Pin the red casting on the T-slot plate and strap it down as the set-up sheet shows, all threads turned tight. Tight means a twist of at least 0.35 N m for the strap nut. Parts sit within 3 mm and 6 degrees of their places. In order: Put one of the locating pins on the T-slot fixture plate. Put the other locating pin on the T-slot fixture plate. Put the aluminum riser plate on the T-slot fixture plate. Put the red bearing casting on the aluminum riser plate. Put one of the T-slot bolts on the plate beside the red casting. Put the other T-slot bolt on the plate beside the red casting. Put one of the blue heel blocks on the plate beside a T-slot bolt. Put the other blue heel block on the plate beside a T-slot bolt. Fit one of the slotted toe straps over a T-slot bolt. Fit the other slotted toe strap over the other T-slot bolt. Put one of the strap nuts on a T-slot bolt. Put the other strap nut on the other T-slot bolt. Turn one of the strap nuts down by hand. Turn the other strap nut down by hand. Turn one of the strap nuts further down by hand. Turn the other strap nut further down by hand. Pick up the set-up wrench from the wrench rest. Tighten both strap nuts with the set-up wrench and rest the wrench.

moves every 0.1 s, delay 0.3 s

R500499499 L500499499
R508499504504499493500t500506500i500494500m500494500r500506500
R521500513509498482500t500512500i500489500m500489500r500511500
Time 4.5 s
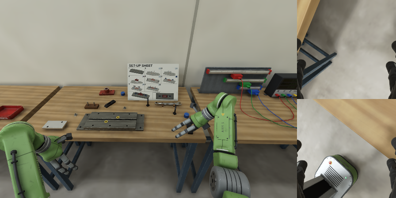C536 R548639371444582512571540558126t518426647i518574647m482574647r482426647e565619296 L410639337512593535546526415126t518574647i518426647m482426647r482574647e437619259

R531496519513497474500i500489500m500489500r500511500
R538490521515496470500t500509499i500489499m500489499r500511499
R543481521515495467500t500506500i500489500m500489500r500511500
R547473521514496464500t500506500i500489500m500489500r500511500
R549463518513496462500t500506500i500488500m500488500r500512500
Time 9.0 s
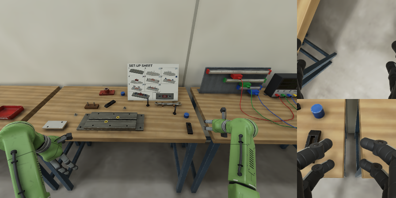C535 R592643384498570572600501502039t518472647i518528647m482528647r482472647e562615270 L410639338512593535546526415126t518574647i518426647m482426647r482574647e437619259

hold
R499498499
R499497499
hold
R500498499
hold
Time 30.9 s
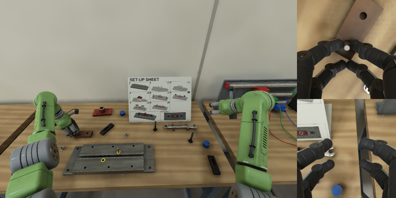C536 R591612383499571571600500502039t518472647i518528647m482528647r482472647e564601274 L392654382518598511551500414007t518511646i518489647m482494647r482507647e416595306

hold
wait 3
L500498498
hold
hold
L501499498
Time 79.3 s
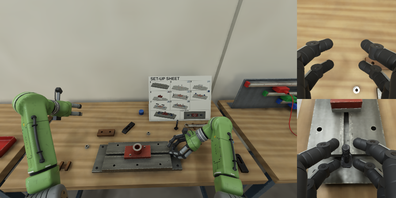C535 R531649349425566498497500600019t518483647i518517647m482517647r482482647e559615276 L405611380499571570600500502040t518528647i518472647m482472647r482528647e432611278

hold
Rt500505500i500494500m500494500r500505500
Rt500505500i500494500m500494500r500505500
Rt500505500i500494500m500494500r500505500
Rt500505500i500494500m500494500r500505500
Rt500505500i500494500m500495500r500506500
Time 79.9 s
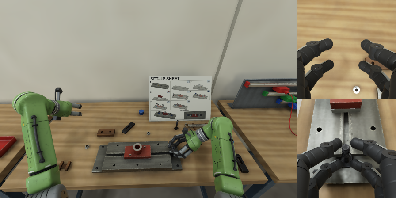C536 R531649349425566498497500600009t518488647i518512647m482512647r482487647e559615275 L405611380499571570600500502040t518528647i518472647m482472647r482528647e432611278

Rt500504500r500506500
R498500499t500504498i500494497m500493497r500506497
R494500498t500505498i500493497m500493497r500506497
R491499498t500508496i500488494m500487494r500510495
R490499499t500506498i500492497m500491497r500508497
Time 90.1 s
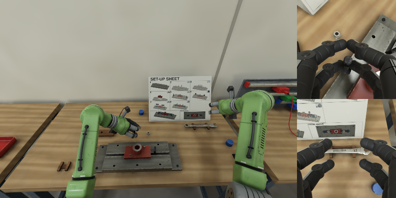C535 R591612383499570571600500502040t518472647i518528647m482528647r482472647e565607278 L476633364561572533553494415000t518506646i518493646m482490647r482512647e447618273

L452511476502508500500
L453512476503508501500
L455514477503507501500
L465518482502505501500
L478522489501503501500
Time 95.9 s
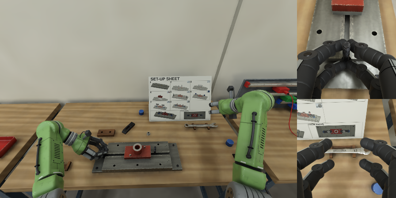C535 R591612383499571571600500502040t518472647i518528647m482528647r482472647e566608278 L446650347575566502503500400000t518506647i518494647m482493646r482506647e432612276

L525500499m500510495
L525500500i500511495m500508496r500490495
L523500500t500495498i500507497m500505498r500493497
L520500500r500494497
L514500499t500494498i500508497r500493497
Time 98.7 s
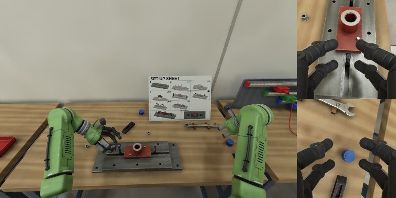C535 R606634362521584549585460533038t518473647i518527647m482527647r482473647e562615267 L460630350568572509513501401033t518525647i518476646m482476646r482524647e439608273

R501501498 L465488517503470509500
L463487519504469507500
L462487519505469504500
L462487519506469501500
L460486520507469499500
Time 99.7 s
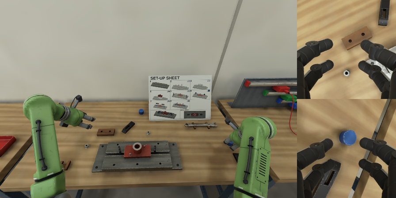C535 R609640357524585547578454542038t518473647i518527647m482527647r482473647e562617264 L418614373509576564595512472040t518528646i518472646m482472646r482528646e435611275

L482494508503489494500
L493497503502495497500
hold
hold
hold
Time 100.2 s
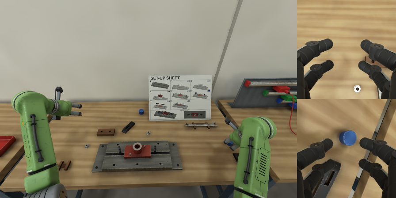C536 R610640357525585547578454542038t518473647i518527647m482527647r482473647e562617264 L404610380500571571600499501040t518528646i518472646m482472646r482528646e432609278

hold
hold
L500500499
hold
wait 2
R503497504492493499500e509493518
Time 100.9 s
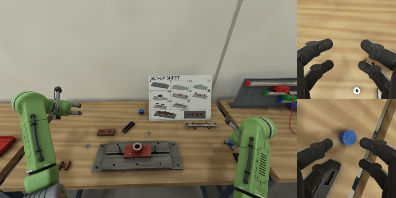C535 R609640357525585547578454542038t518473647i518527647m482527647r482473647e562617264 L405610380499571571600500501040t518528646i518472646m482472646r482528646e432609278

R506495510484485499500e518485535
R509495513480480500500 L501500500
R509499513480478501500
R509504512481478502500
R508509511482478504500
R507515511483479505500
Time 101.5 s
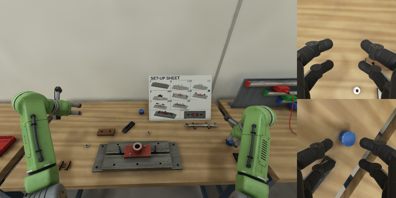C535 R612639361516594530565467568038t518473647i518527647m482527647r482473647e570607280 L405610380499571571600500501040t518528646i518472646m482472646r482528646e432609278

R507520510486481505500
R505519507491487503500
R502517503496493502500
R500515501499496501500
R500515499
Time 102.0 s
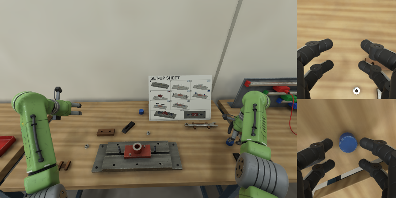C536 R616648366501600503535497594038t518473647i518527647m482527647r482473647e580596297 L405610380499571571600500501040t518528646i518472646m482472646r482528646e432609278

R500514499500500499500
R500513499t500503500i500497500m500497500r500503500
R499508500t500508500i500491500m500491500r500509500
Rt500512500i500487500m500488500r500513500
Rt500512500i500487500m500488500r500513500
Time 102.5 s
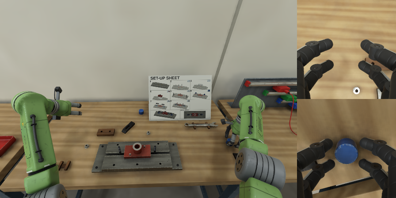C536 R616657367500600499531501595038t518473647i518527647m482527647r482473647e580599299 L405610380499571571600500501040t518528646i518472646m482472646r482528646e432609278

Rt500504499i500493498m500494498r500507498
R500499498t500510495i500485493m500485493r500515493
Rt500516491i500475486m500476487r500524486
Ri500475487r500524487
hold
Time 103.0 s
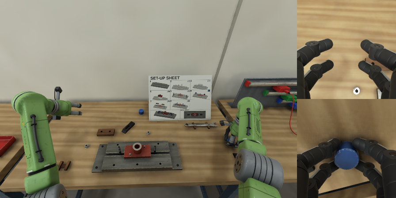C536 R616658367500600500531500595015t519484646i518515646m482515646r482485646e580600298 L405610380499571571600500501040t518528646i518472646m482472646r482528646e432609278

Rm500480491r500522489
Rm500481491
hold
hold
hold
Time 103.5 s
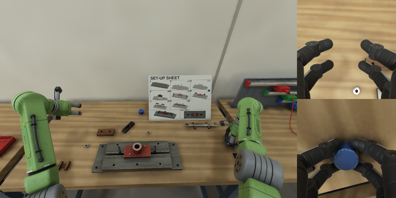C536 R616658367500600500531500595011t519486645i518514645m482512644r482487645e580600298 L405610380499571571600500501040t518528646i518472646m482472646r482528646e432609278

hold
R499497499
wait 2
R499499498
hold
R499496499
R499486499
R497476498
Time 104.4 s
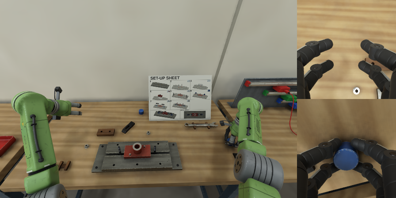C536 R616658366500600500531500595011t519486645i518514645m482512644r482487645e580600298 L405610380499571571600500501040t518528646i518472646m482472646r482528646e432609278

R483473495500498500500
R467474492500495500500t499516492i501474486m501480490r501523488e483498492
R454478490500493500500t499518491i501471484m501476488r501527486
R447482489500492501500t498521489i501468481m501473485r501530483
R444486488499492501500t498522488i501467479m501471483r501532481
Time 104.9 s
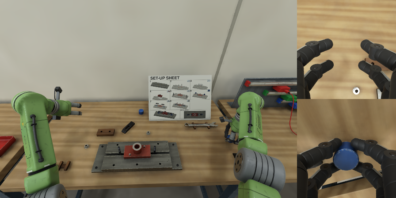C536 R607647365501600500526499597011t519487645i518514645m482512644r482487645e576597296 L405610380499571571600500501040t518528646i518472646m482472646r482528646e431610278

R444489488499492501500i501467479m501471483r501532481
R444493488499492501500i501467479m501471483r501532481
R443496487499492501500e475506486 Le500499501
R442498487500492500500e476509487
R443499487500492500500i501467480m501471484r501531482
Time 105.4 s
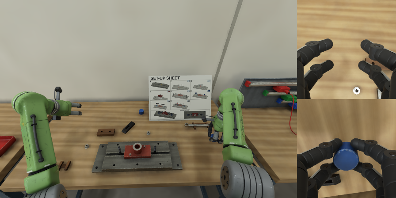C536 R580641360500600500513500599010t519487644i518514645m482512644r482487645e561597287 L405611380499571571600500501040t518528646i518472646m482472646r482528646e432610278

R443499488499491501500i501467480m501471484r501531482
R443500488499491501500i501467479m501471483r501531481
R443501488499492501500i501467479m501471483r501532481
R443501487499492501500i501467479m501472483r501532481
R445501488500492501500i501467479m501472483r501531481
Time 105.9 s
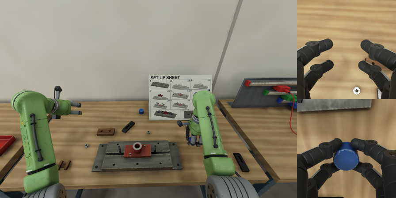C536 R550640354501600501497499600010t519487644i518514645m482512644r482487645e549599279 L405610380499571571600500501040t518528646i518472646m482472646r482528646e432608278

R451502489500493501500i501467479m501471483r501531481
R465506491500495501500i501467479m501471483r501531481
R480510494500497501500i501467479m501472483r501531481
R492507497i501467479m501472483r501531481
Ri501467479m501472483r501531481e498511506
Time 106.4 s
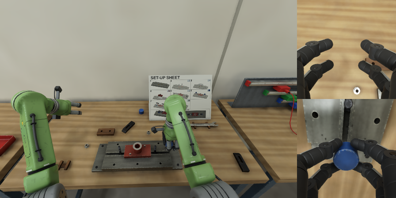C536 R523642349501600500484500599010t519487644i518514645m482512644r482487645e541601276 L405610380499571571600500501040t518528646i518472646m482472646r482528646e432609278

Ri501467479m501472483r501531481
Ri501467479m502472483r501531481e499508506
Ri501467479m502472483r502531481
R501499499i502466479m502472483r502531481
R501504499t498521489i502466479m502472484r502531481
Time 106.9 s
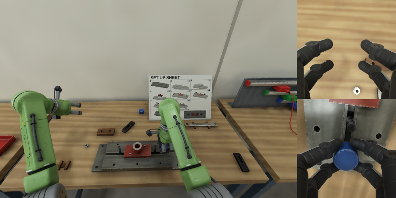C536 R521644348500600500483500599010t519487644i518514645m482512644r482487645e540603276 L405610380499571571600500501040t518528646i518472646m482472646r482528646e432609278

R501511500i502466479m502472484r502531481
R500515500i502466479m502472484r502532481
R500513499i502466479m502472484r502532481
R501509498t499511495i501482491m501485493r501517492
Rt501500500i500499500m500499500r500501500e499512505
Rt500499500i500501500m500501500r500499500
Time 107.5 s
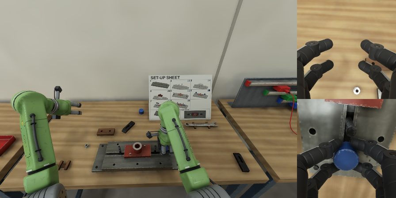C536 R521650348500600500483500599010t519487644i518514645m482512644r482487645e540607276 L405610380499571571600500501040t518528646i518472646m482472646r482528646e432609278

R500498499500500500500t500499500i500501500m500501500r500499500
Rt499498500i500501500m500502500r500499500
Rt499498500i500502500m500502500r500498500
R501499499t499497499i500503499m500504499r500496499
Rt499497499
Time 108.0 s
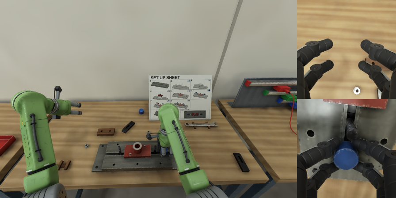C536 R521651348500600500483500599016t520484645i518517646m482514645r482485645e540608276 L405610380499571571600500501040t518528646i518472646m482472646r482528646e432609278

Rr500497499
Rt500499500m500501500r500499500
Rt500500501i500501501m500502501r500498501
Rt500498502i500502502m500503502r500498502
Ri500503502m500504502r500497502
Rt500497501i500502501r500498501
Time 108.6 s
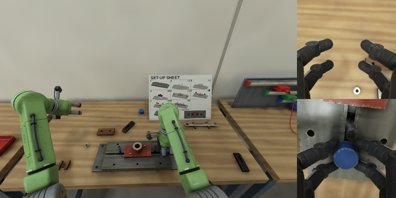C536 R521650348500600500483500599027t519479646i518522647m482521646r482478646e540608276 L405610380499571571600500501040t518528646i518472646m482472646r482528646e432609278

Rm500503501
Ri500501500r500499500
hold
R502500499
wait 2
R501500499
hold
R501498499
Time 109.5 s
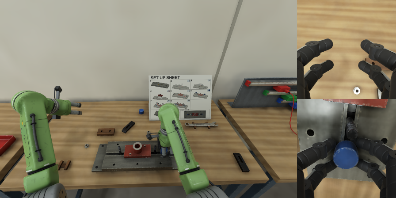C535 R521651349500600500483500599029t519477646i518523647m482523647r482477647e540608276 L405610380499571571600500501040t518528646i518472646m482472646r482528646e432609278

R501490499
R501481499
R500477499
R499475501501499500500t500497500i500503500m500503500r500497500
R491468508508495502500t500496500i500504500m500504500r500496500
R481464518515489505500i500504500
R470473528520483505500
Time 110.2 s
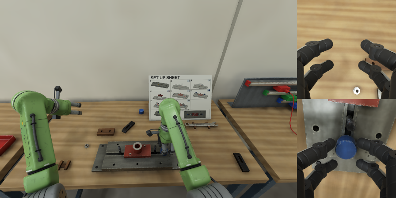C536 R520640349500600502482498598032t519476646i518524647m482524647r482476647e540602277 L405610380499571571600500501040t518528646i518472646m482472646r482528646e432609278

R465486534521481504500
R468493532517483502500
R476494524511487500500
R487496512506493499500
R497499503503498500500
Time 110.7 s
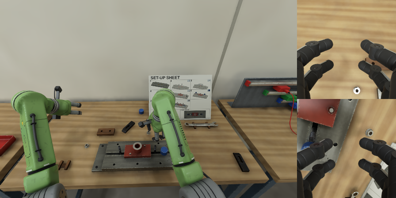C535 R506630365489595530458469585038t519473646i518527647m482527647r482473647e535607282 L405610380499571571600500501040t518528646i518472646m482472646r482528646e432609278

hold
hold
R501499499
B505501500
B513502500
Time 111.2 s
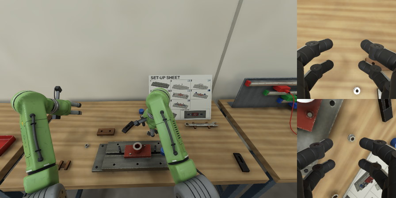C535 R502629368488593534452464580038t519473646i518527647m482527647r482473647e533608283 L405610380499571571600500501040t518528646i518472646m482472646r482528646e432609278

B523504500
B532506501
B540507501
B546508501
B549509501
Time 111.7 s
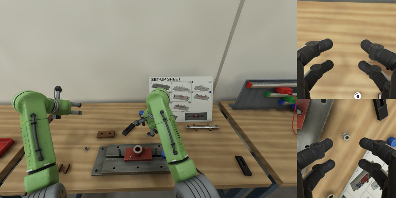C535 R502629369488593534453464580038t519473646i518527647m482527647r482473647e533608283 L405609381499570571600500501040t518528646i518472646m482472646r482528646e432609277

B551509501
B551509501
B549508500
B545508500
B540507501
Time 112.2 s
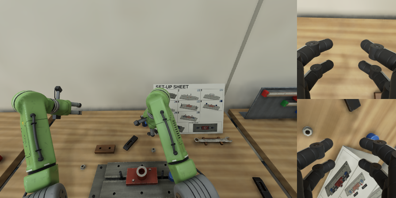C536 R502629368488593534453465581038t519473646i518527647m482527647r482473647e533608283 L405610380499571571600500501040t518528646i518472646m482472646r482528646e432609278

B532506501
B524504500
B515503500
hold
hold
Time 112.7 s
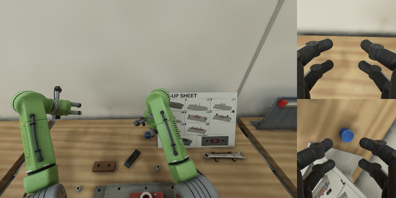C536 R502629367488593534453465581038t519473646i518527647m482527647r482473647e534608281 L405610379499571571600499501040t518528646i518472646m482472646r482528646e433608276

R501500497 B500500500
R501509499
R501519503
R501521503
R502517500
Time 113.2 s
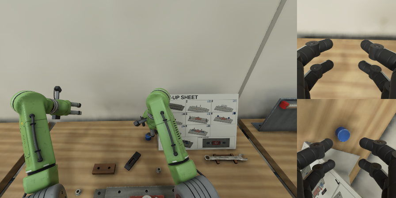C535 R502631368488593534453464580038t519473646i518527647m482527647r482473647e533609284 L405609381499570571600500501040t518528646i518472646m482472646r482528646e432609279

R502509498
hold
hold
hold
hold
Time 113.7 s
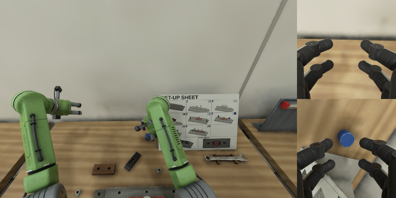C535 R502638368488593534453464581038t519473646i518527647m482527647r482473647e534613282 L405610380499571571600500501040t518528646i518472646m482472646r482528646e432609278

hold
R498499508490500497500
R496499516480500493500
R497510518479500492500
R498526515483500494500
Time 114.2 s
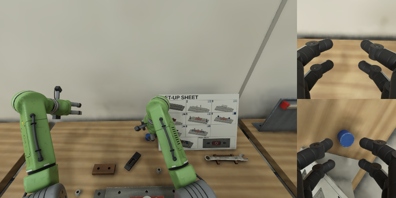C535 R501638371491597525452474584038t519473646i518527647m482527647r482473647e532610286 L405609380499570571600500501040t518528646i518472646m482472646r482528646e432609278

R499529509489500496500
R500522503494500498500
R501518499498500499500
R501517498
R501517499
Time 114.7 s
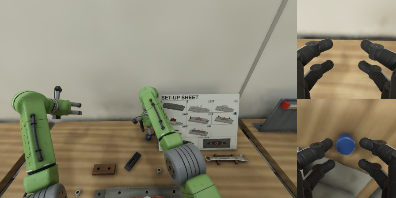C536 R501649375500600500450500587038t519473646i518527647m482527647r482473647e527596302 L405610380499571571600500501040t518528646i518472646m482472646r482528646e433609277

R501516500t500501500i500498500m500498500r500502500
R501510500t500507500i500493500m500493500r500507500
Rt500511500i500488500m500488500r500512500
R501499498t500511500i500488500m500488500r500512500
Rt500501500i500497499m500497499r500503499
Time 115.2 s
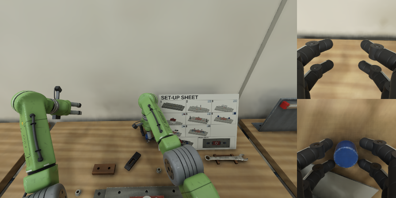C536 R501657376500600500450500587034t519475646i518525647m482525647r482475647e527600303 L405610380499571571600500501040t518528646i518472646m482472646r482528646e432609277

Rt500508497i500487495m500487495r500513495
Rt500516493i500476488m500476488r500524488
Rt500518492i500474487m500474487r500526487
Rm500477488
Rm500477488
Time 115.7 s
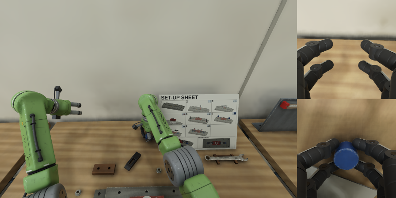C536 R501658376500600500450500587012t519486645i518513645m482513645r482486645e527601303 L405610380499571571600500501040t518528646i518472646m482472646r482528646e432609277

Rt499515492i500476487r500524487
Ri500475487m500476487r500525487
Rt498516492i500475486r500526486
Ri500474486m500475486
Ri500473485r500527485
Rt499517491m500474485r500528485
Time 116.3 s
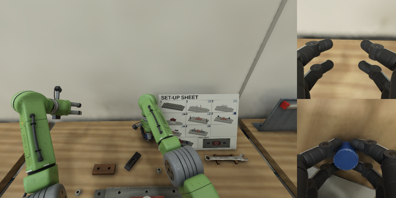C536 R501657376500600500450500587009t520488644i518513645m482512644r482487645e527601303 L405610380499571571600500501040t518528646i518472646m482472646r482528646e432609277

R501498499i500472484m500473484r500528484
Rt499518491i500471484m500472484r500529484
Ri500471483r500530483
R501498498t498519490i500470482m500471483
Rr500531482
R501494499t498520489i500469481m500470481r500532481
R501484499i500468481m500469481
R501475493500501500500e500493498
R500474477
R498477461500502500500
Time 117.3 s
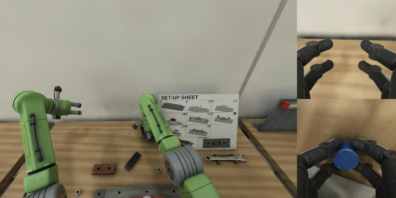C536 R501653376500600500451500587009t520488644i518513645m482512644r482487645e527599303 L405610380499571571600500501040t518528646i518472646m482472646r482528646e432609277

R497482450499503500500
R496485445499504500500
R493487444499505500500
R488489446499507500500e503500462
R479492449498512500500e499504469
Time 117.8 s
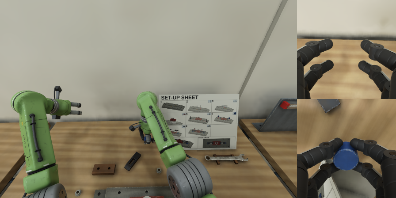C536 R499643356500600501454499589009t520488644i518513645m482512644r482487645e529600286 L405610380499571571600499501040t518528646i518472646m482472646r482528646e432609278

R470494454498517500500
R461495461498522500500
R455494469499525500500
R453492477499526500500e477491501
R457489486499524500500e475489507
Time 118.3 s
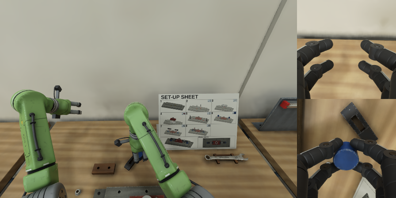C535 R485638332499600501479499598009t520488644i518513645m482512644r482487645e528601271 L405609380499571571600500501040t518528646i518472646m482472646r482528646e432608278

R467489493499518500500
R480492497500512501500
R492496499
hold
hold
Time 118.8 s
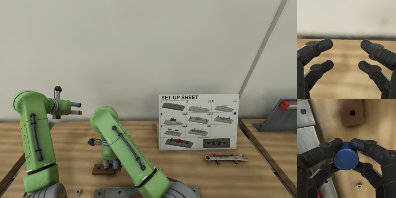C536 R466635325501600500516500599009t520488644i518513645m482512644r482487645e517596272 L405610380499571571600499501040t518528646i518472646m482472646r482528646e433609278

hold
hold
hold
R501499499
R501500499
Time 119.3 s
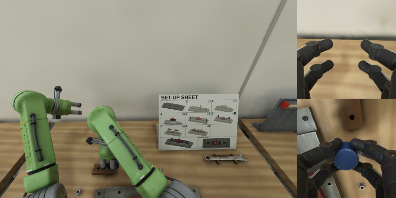C535 R465635325500600500517500599009t520488644i518513645m482512644r482487645e517596273 L405610380499571571600500501040t518528646i518472646m482472646r482528646e432608278

hold
hold
hold
B497500500
B487500500
B472500500
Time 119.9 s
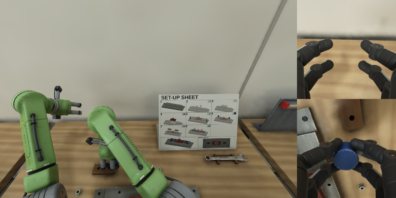C536 R465635325500600500517500599009t520488644i518513645m482512644r482487645e517596273 L405610380499571571600500501040t518528646i518472646m482472646r482528646e432608278

B458499500
B449499500
B446499500
B450500500
B461500500
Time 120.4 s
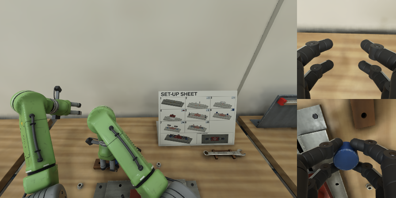C536 R465635324500600500517500599009t520488644i518513645m482512644r482487645e517596270 L405609379499571571600500501040t518528646i518472646m482472646r482528646e433608276

B477500500
B492500500
hold
hold
hold
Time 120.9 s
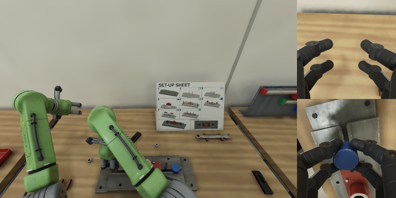C535 R465635327500600501517499599009t520488644i518513645m482512644r482487645e517596276 L405609382499570571600499501040t518528646i518472646m482472646r482528646e432609281

hold
hold
hold
hold
hold
